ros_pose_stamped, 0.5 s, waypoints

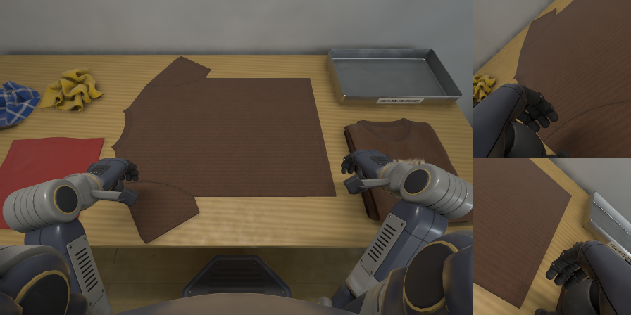R 341 -286 911, 0 0 -100, 100 0 0, 40, tips 15 19 124, 21 74 125, 4 74 125, -12 75 122, -28 77 110. L 319 264 912, 0 0 -100, -100 0 0, 39, tips 15 -20 124, 21 -74 125, 4 -74 125, -12 -75 122, -28 -77 110. Base. Head 0 60. Camera 98 0 1449, 50 0 -87, 0 -100 0
right_pose: {position: {x: 0.3412, y: -0.2856, z: 0.9108}, orientation: {x: -0.707, y: -0.707, z: 0.001, w: 0.002}}
right_gripper: {position: 0.0397}
right_thumb: {thumb_x: 0.0150, thumb_y: 0.0194, thumb_z: 0.1244}
right_index: {index_x: 0.0210, index_y: 0.0741, index_z: 0.1253}
right_middle: {middle_x: 0.0040, middle_y: 0.0740, middle_z: 0.1250}
right_ring: {ring_x: -0.0124, ring_y: 0.0748, ring_z: 0.1218}
right_little: {little_x: -0.0276, little_y: 0.0768, little_z: 0.1095}
left_pose: {position: {x: 0.3187, y: 0.2644, z: 0.9124}, orientation: {x: 0.707, y: -0.707, z: 0.000, w: 0.001}}
left_gripper: {position: 0.0393}
left_thumb: {thumb_x: 0.0152, thumb_y: -0.0198, thumb_z: 0.1240}
left_index: {index_x: 0.0210, index_y: -0.0742, index_z: 0.1253}
left_middle: {middle_x: 0.0041, middle_y: -0.0740, middle_z: 0.1250}
left_ring: {ring_x: -0.0124, ring_y: -0.0748, ring_z: 0.1217}
left_little: {little_x: -0.0276, little_y: -0.0768, little_z: 0.1095}
base: {forward: 0.0000, left: 0.0000, turn_left: 0.000}
head: {pan: 0.000, tilt: 1.050}

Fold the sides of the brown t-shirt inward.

right_pose: {position: {x: 0.3658, y: -0.2599, z: 0.8731}, orientation: {x: -0.707, y: -0.707, z: 0.000, w: 0.002}}
right_gripper: {position: 0.0399}
right_thumb: {thumb_x: 0.0155, thumb_y: 0.0194, thumb_z: 0.1240}
right_index: {index_x: 0.0210, index_y: 0.0736, index_z: 0.1255}
right_middle: {middle_x: 0.0041, middle_y: 0.0739, middle_z: 0.1250}
right_ring: {ring_x: -0.0124, ring_y: 0.0746, ring_z: 0.1217}
left_pose: {position: {x: 0.2475, y: 0.2321, z: 0.8736}, orientation: {x: 0.707, y: -0.707, z: -0.002, w: 0.000}}
left_gripper: {position: 0.0399}
left_thumb: {thumb_x: 0.0154, thumb_y: -0.0195, thumb_z: 0.1240}
left_index: {index_x: 0.0210, index_y: -0.0734, index_z: 0.1255}
left_middle: {middle_x: 0.0041, middle_y: -0.0739, middle_z: 0.1250}
left_ring: {ring_x: -0.0124, ring_y: -0.0746, ring_z: 0.1216}
left_little: {little_x: -0.0275, little_y: -0.0768, little_z: 0.1095}
base: {forward: -0.0001, left: 0.0001, turn_left: 0.000}
head: {pan: -0.001, tilt: 1.051}
